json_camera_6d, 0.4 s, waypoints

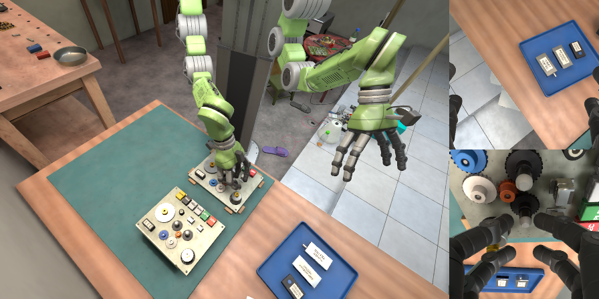R 41 100 696, 25 77 58, 63 -59 51, 18, tips 18 -17 147, 18 17 147, -18 17 146, -18 -17 147. L 336 43 499, 9 96 25, -97 14 -20, 126, tips 18 74 147, 18 -74 147, -18 -74 147, -18 74 147. Base. Camera 1518, 8 -60 -80
{"right": {"position": [0.041, 0.100, 0.696], "rotation": [-0.737, -0.237, 0.633, 0.626, -0.592, 0.507], "gripper": 0.018, "thumb": [0.018, -0.017, 0.147], "index": [0.018, 0.017, 0.147], "middle": [-0.018, 0.017, 0.146], "ring": [-0.018, -0.017, 0.147]}, "left": {"position": [0.336, 0.043, 0.499], "rotation": [0.230, 0.220, -0.948, -0.969, 0.144, -0.202], "gripper": 0.126, "thumb": [0.018, 0.074, 0.147], "index": [0.018, -0.074, 0.147], "middle": [-0.018, -0.074, 0.147], "ring": [-0.018, 0.074, 0.147]}, "base": [0.000, 0.000, 0.000]}

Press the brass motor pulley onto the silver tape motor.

{"right": {"position": [0.053, 0.120, 0.643], "rotation": [-0.776, -0.343, 0.529, 0.614, -0.603, 0.510], "gripper": 0.018, "thumb": [0.018, -0.017, 0.147], "index": [0.018, 0.017, 0.147], "middle": [-0.018, 0.017, 0.146], "ring": [-0.018, -0.017, 0.147]}, "left": {"position": [0.336, 0.044, 0.499], "rotation": [0.230, 0.220, -0.948, -0.969, 0.143, -0.202], "gripper": 0.126, "thumb": [0.018, 0.074, 0.147], "index": [0.018, -0.074, 0.147], "middle": [-0.018, -0.074, 0.147], "ring": [-0.018, 0.074, 0.147]}, "base": [0.000, 0.000, 0.000]}
